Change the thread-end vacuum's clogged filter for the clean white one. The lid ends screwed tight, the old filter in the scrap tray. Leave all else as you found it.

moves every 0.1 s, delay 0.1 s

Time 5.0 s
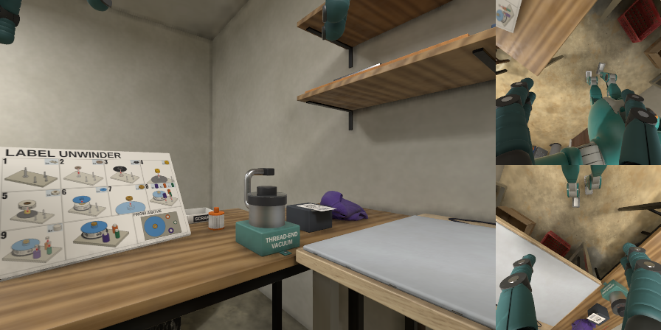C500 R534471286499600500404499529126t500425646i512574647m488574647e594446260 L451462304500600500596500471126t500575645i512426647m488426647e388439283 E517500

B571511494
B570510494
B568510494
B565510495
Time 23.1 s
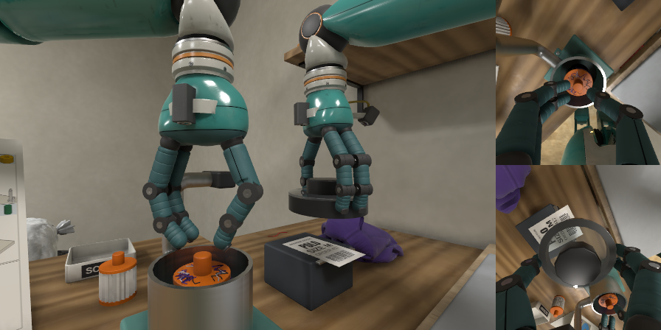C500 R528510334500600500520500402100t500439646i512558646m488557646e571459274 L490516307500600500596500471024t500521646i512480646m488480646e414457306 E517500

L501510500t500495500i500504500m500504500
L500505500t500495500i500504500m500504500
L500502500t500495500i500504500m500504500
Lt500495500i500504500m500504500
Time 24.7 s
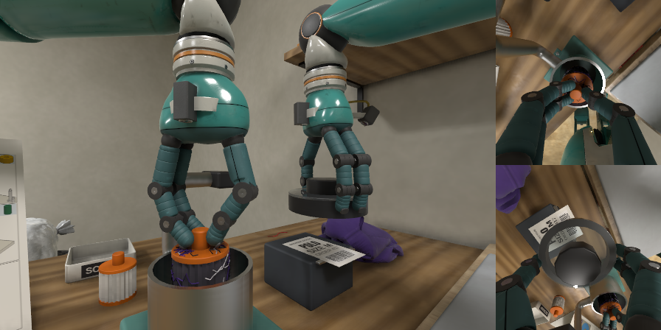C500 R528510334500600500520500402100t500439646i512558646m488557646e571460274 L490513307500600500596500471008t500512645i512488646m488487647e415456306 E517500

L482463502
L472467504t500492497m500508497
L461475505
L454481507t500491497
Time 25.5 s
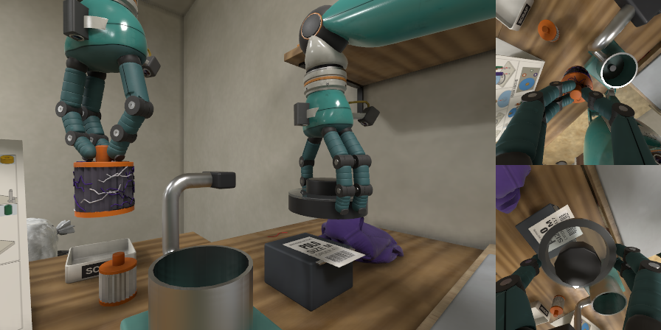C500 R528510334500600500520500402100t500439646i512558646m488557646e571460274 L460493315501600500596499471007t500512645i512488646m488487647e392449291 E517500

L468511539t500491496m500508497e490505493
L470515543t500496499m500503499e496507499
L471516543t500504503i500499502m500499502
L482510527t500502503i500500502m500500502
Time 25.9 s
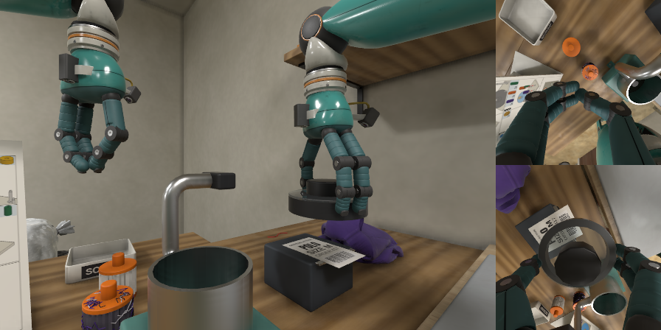C500 R528510334500600500520500402100t500439646i512558646m488557646e571460274 L446499332500600499596499471000t500504642i512493645m488494644e386452288 E517500

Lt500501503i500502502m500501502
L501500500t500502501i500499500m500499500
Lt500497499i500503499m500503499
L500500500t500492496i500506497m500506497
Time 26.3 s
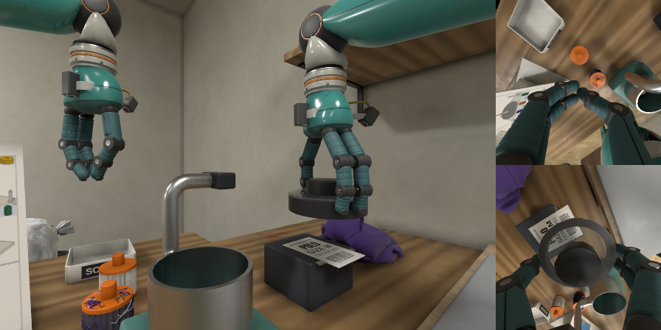C500 R528510334500600500520500402100t500439646i512558646m488557646e571460274 L443500337500600500596500471000t500506645i512493646m488493646e386453288 E517500

L500501500
L503504498t500501499i500499499m500499499
L506510494500501500500t500512501i500489501m500490501
L511518490500502500500t500517501i500485501m500485501
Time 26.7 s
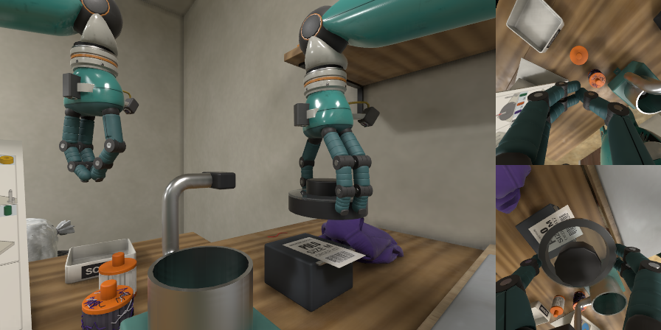C500 R528510334500600500520500402100t500439646i512558646m488557646e571460274 L444502336500600500596500471000t500505644i512494645m488494645e386453288 E517500

L515525487500503500500t500515501i500487501
L519533483500504500500
L521536481500504500500
L520532482500503500500
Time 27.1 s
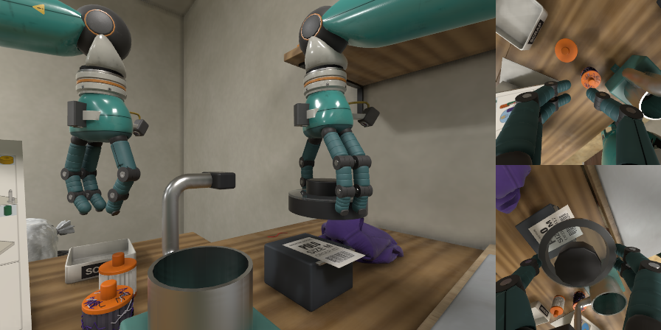C500 R528510334500600500520500402100t500439646i512558646m488557646e571460274 L451514329500600500594500466023t500521645i512480646m488481646e387456290 E517500

L516526486500503500500
R500499500 L510517491
L506510495
hold
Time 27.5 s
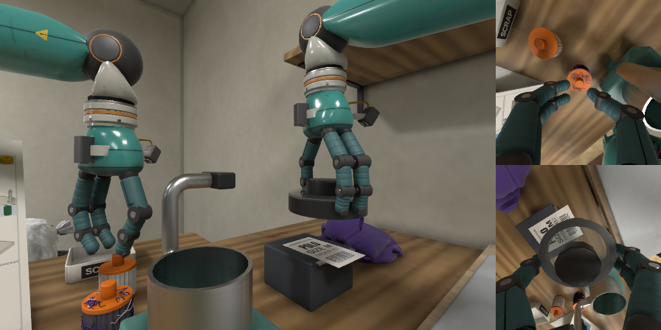C500 R528510334500600500520500402100t500439646i512558646m488557646e571460274 L457524324500600500593500463025t500522645i512480646m488480646e389460292 E517500

L501501499
hold
hold
L500503500
L500507499
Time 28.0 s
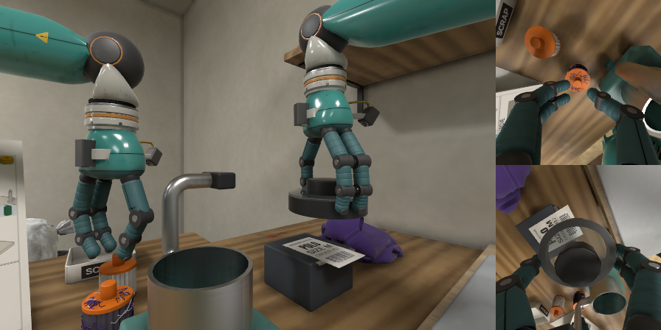C500 R528510334500600500520500402100t500439646i512558646m488557646e571460274 L457525324500600500593500463025t500522645i512480646m488480646e389461293 E517500

L500513498
L500516498
L500518499e500503501
L500518499t500497500i500504500m500503500
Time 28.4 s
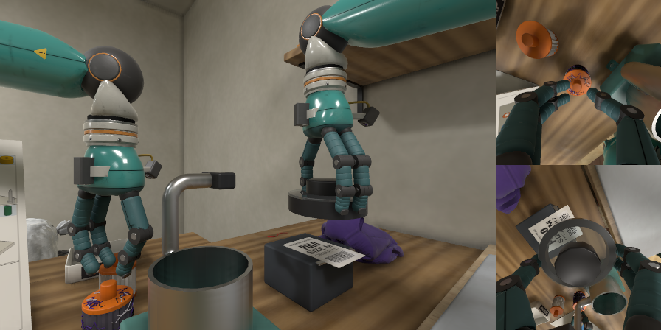C500 R528510334500600500520500402100t500439646i512558646m488557646e571460274 L457530323500600500593500463025t500522645i512480646m488480646e389463293 E517500

L500514499t500496500i500505500m500504500
L500510499m500504500
L500505500t500496500i500505500m500504500
Lt500496500i500505500m500504500
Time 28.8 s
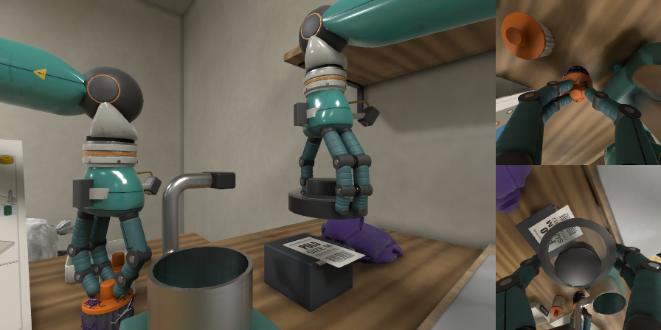C500 R528510334500600500520500402100t500439646i512558646m488557646e571460274 L457536323500600500593500463017t500518645i512484646m488484646e389464294 E517500

Lt500496500i500505500m500504500
L500500500t500496500i500505500m500504500
Lt500501500i500501500m500505500
Lt500498499i500502499m500502499
Lt500494498i500505498m500504498
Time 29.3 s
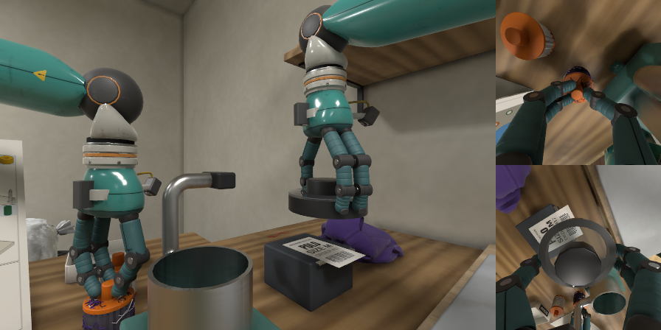C500 R528510334500600500520500402100t500439646i512558646m488557646e571460274 L457536323500600500593500463010t500515646i512488647m488487647e389464294 E517500

Lt500491497i500506498m500504498
Lt500493497i500504498m500503498
L500497500i500505498m500505498
L500493500t500494498
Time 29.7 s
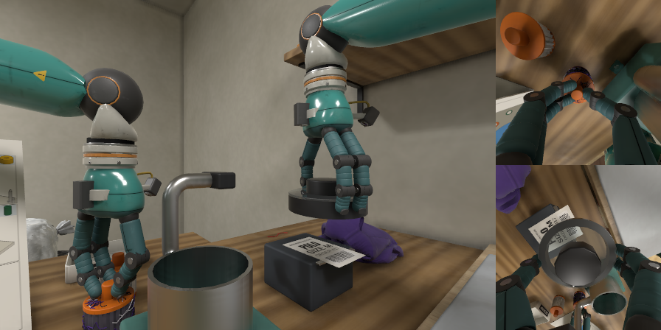C500 R528510334500600500520500402100t500439646i512558646m488557646e571460274 L457536323500600500593500463008t500514645i512489646m488488646e389464294 E517500

L500484500t500494498
L499476501
L496469505
L492465511t500493497i500506498m500506498
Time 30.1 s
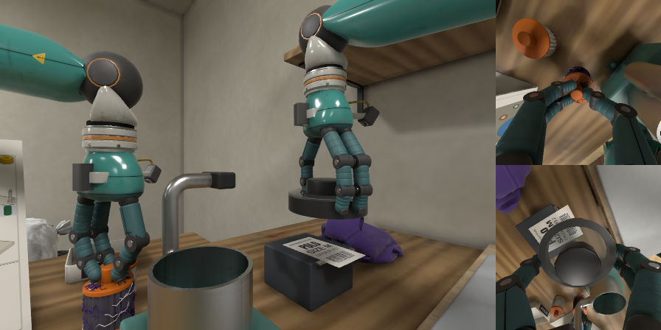C500 R528510334500600500520500402100t500439646i512558646m488557646e571460274 L457530323500600500593500463008t500513645i512489646m488488646e389462293 E517500

L487466520
L481470528
L475477536
L472484542t500492497
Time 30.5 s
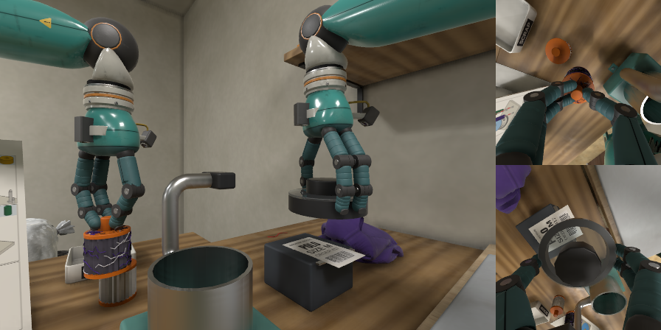C500 R528510334500600500520500402100t500439646i512558646m488557646e571460274 L451515331500600500593500463008t500513645i512490646m488488646e388458291 E517500

L470490544i500506498m500507498
L470494545e509500507
L469497545i500507497e513501511
L470500545m500507497e516504513
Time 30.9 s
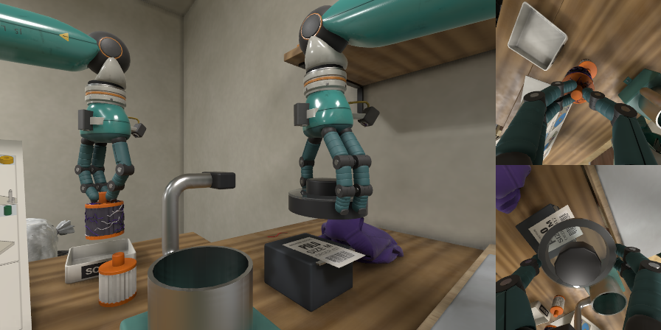C500 R528510334500600500520500402100t500439646i512558646m488557646e571460274 L439510350500600500593500463007t500513645i512490646m488488646e390458293 E517500

L471508542e518508515
L474511539
L479516531
L485517522
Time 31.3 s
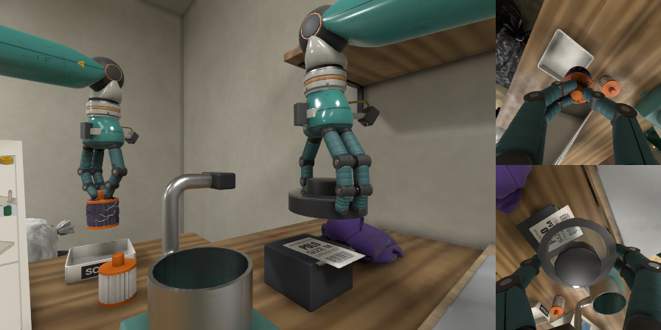C500 R528510334500600500520500402100t500439646i512558646m488557646e571460274 L426513369500600500593500463007t500513645i512490646m488488646e398461299 E517500

L491514513
L497510506500500500500
hold
hold
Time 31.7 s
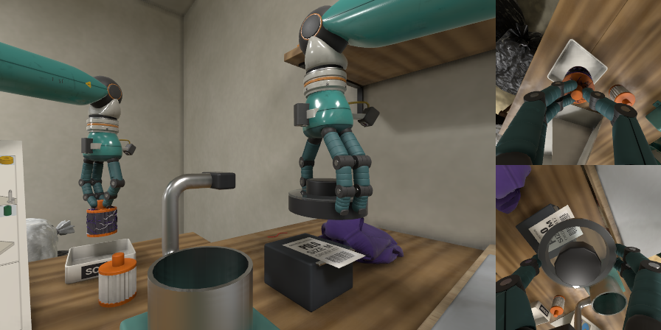C500 R528510334500600500520500402100t500439646i512558646m488557646e571460274 L422519375500600500593500462007t500513645i512490646m488488646e403465303 E517500

L500500500
hold
hold
L500503500
L499507500
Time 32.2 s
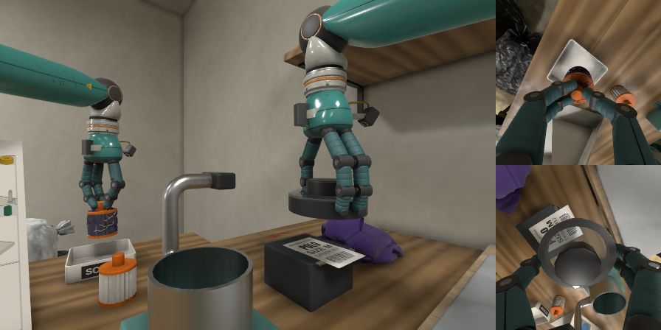C500 R528510334500600500520500402100t500439646i512558646m488557646e571460274 L422519375500600500593500462007t500513645i512490646m488488646e403465303 E517500

L499514501
L499521502
L499525501
L499526501
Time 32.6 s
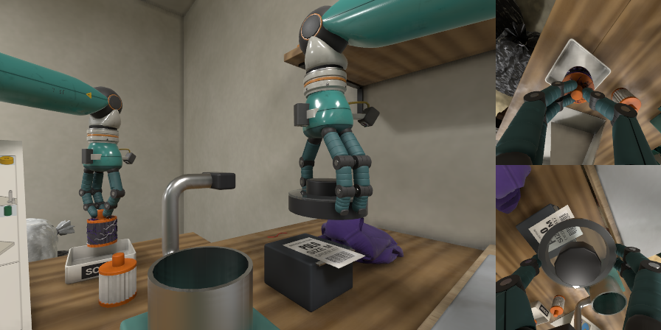C500 R528510334500600500520500402100t500439646i512558646m488557646e571460274 L421525376500600500593500462007t500513645i512490646m488488646e403468303 E517500

L500521500
L500515500
L500509500
L500505500
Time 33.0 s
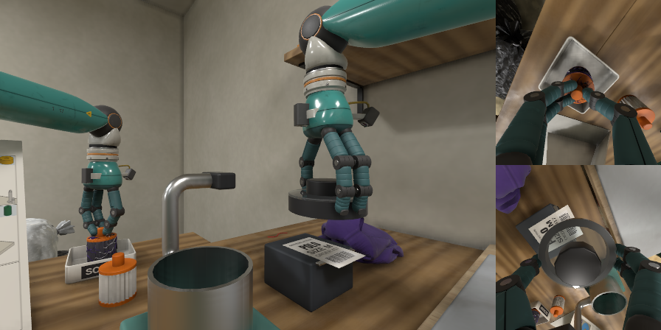C500 R528510334500600500520500402100t500439646i512558646m488557646e571460274 L421534376500600500593500463007t500513645i512490646m488488646e403472303 E517500

hold
hold
hold
Lt500496498i500503499m500503499
L500499500t500499500i500500501m500501500
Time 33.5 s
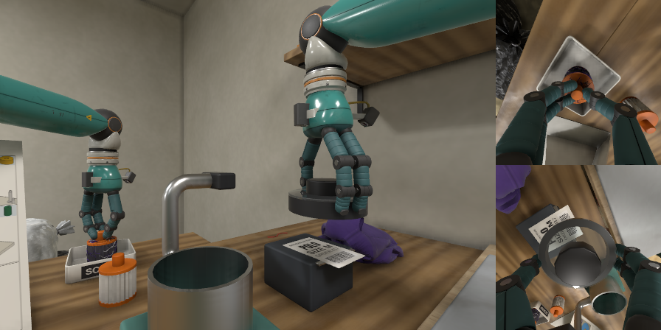C500 R528510334500600500520500402100t500439646i512558646m488557646e571460274 L421536376500600500593500463007t500513645i512490646m488488646e403472303 E517500

L500498500t500501500i500498500m500499500
L500496500t500503500i500497500m500497500
L501491499t500504500i500496500m500496500
L503486496t500508500i500490500m500492500
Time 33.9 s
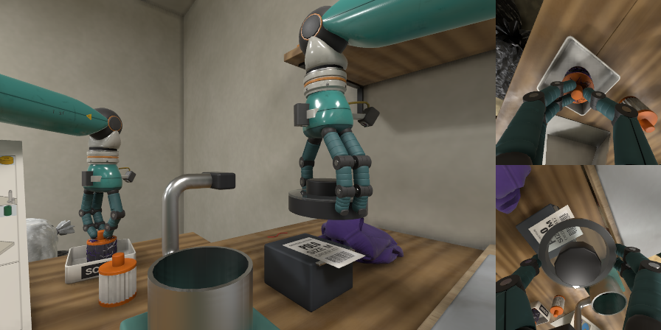C500 R528510334500600500520500402100t500439646i512558646m488557646e571460274 L421535376500600500593500463011t500516645i512488647m488486646e403472303 E517500

L509484489i500490500m500492500
L515484482t500505500
L523486474
L529490467
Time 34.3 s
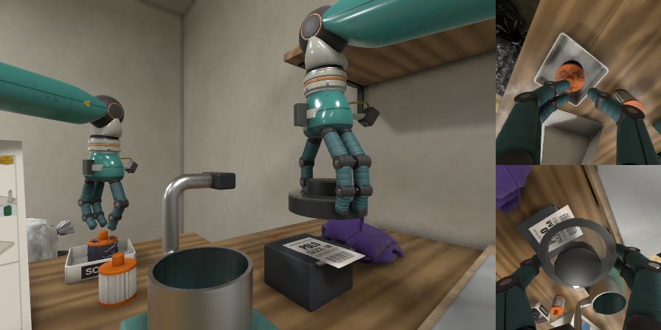C500 R528510334500600500520500402100t500439646i512558646m488557646e571460274 L425528372500600500593500462027t500523645i512478647m488478646e399468301 E517500

L533495462500500500500
L534497461
L530498466e495491495
L524498473e498492497
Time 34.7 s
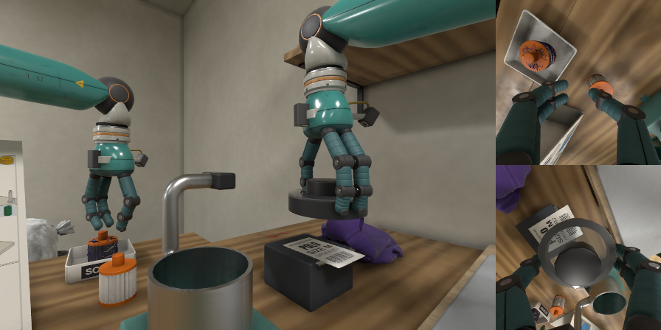C500 R528510334500600500520500402100t500439646i512558646m488557646e571460274 L439525356500600501593500463030t500524645i512477647m488477646e392465296 E517500

L517499481e499497499
L510500488
L504500495
L501499499
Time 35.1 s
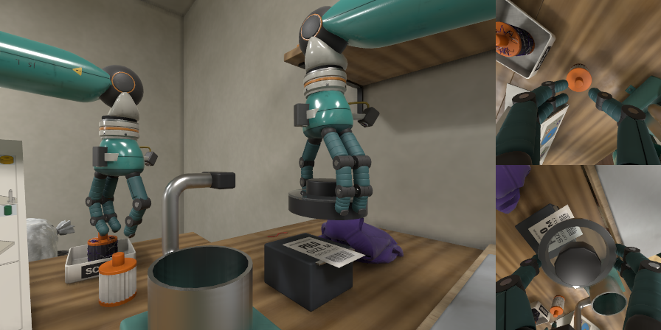C500 R528510334500600500520500402100t500439646i512558646m488557646e571460274 L447525347500600500593500463030t500524645i512477647m488477646e392462295 E517500

hold
hold
L500503500
L500507500t500497499i500503499m500502499
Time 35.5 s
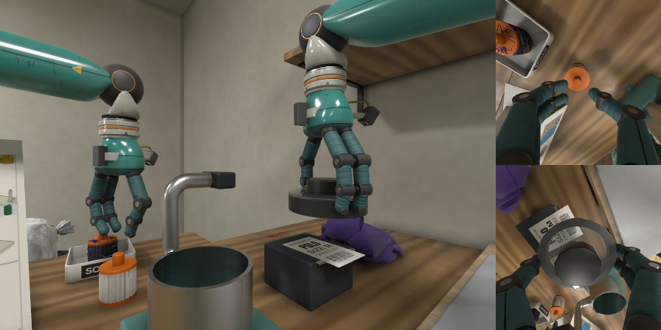C500 R528510334500600500520500402100t500439646i512558646m488557646e571460274 L447525346500600500593500463030t500524645i512477647m488477646e392462295 E517500

L500513500t500498500i500503500m500502500
L500517500t500497500i500502500m500502500
L501518500t500494499i500505499m500505499
L501518499t500499500i500501500m500501500
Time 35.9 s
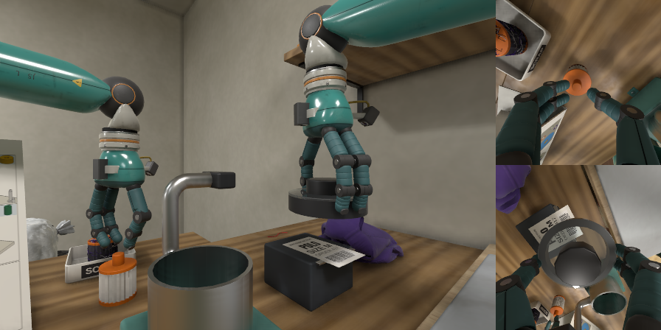C500 R528510334500600500520500402100t500439646i512558646m488557646e571460274 L447530346500600500593500463025t500521645i512479646m488479646e392464296 E517500

L500515499t500497499i500504499m500503499
L500510500t500497501i500503501m500503501
L500505500t500497501
L500502500t500497501i500504501m500503501
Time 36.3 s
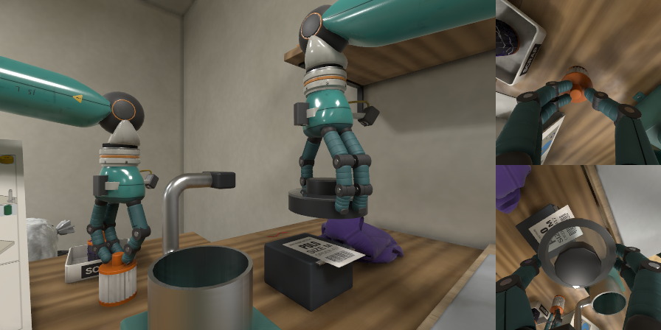C500 R528510334500600500520500402100t500439646i512558646m488557646e571460274 L447536346500600500593500463017t500517645i512483646m488483646e392467296 E517500

Lt500496500i500505500m500505500
Lt500495500i500506500m500505500
Lt500495500i500506500m500505500
Lt500499499i500502499m500501499
Lt500495498i500504498m500504498
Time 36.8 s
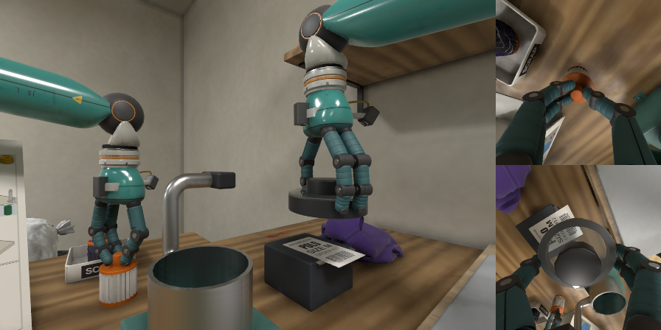C500 R528510334500600500520500402100t500439646i512558646m488557646e571460274 L447536346500600500593500463009t500514646i512488648m488486647e392467296 E517500

Lt500491496i500506497m500507497
Lt500490496i500507497
L500496500t500490496i500508497m500508497
L500491500
L501482498
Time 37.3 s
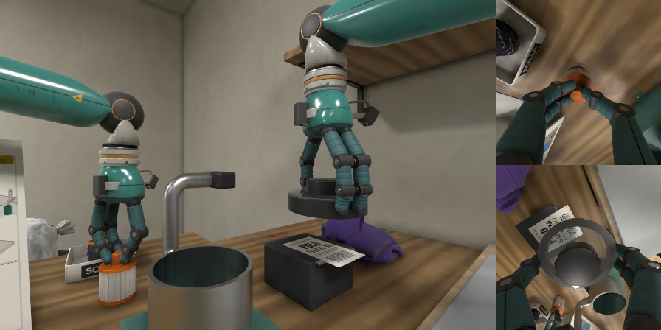C500 R528510334500600500520500402100t500439646i512558646m488557646e571460274 L447535346500600500593500463007t500512645i512489646m488487647e392467296 E517500

L502474494
L504467485
L507464476
L510465467
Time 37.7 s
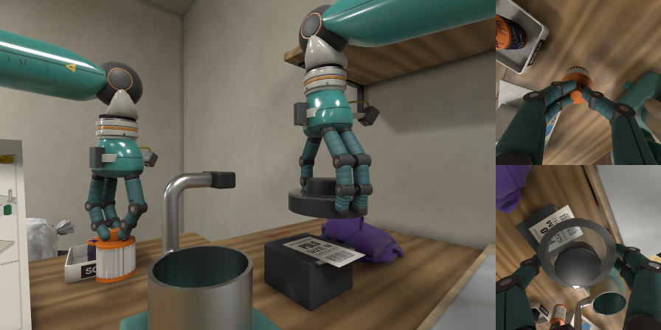C500 R528510334500600500520500402100t500439646i512558646m488557646e571460274 L448523341500600500593500462007t500512645i512489646m488487646e390463294 E517500

L512466460
L514467457
L515469458e498484493
L520473463e504486499
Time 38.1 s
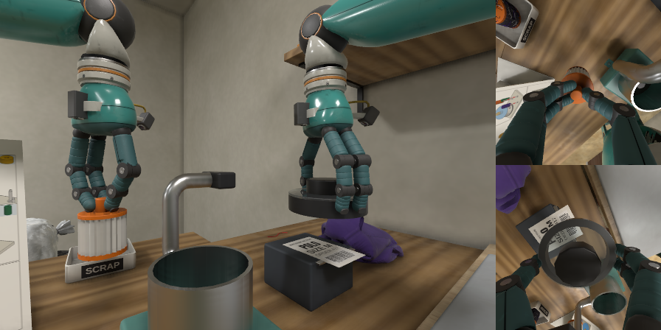C500 R528510334500600500520500402100t500439646i512558646m488557646e571460274 L454508324500600500593500462007t500512645i512489646m488487646e387456290 E517500

L527478468e514490508
L538487476e526493518
L547494483500500500500e536495524
L552499487e543497526
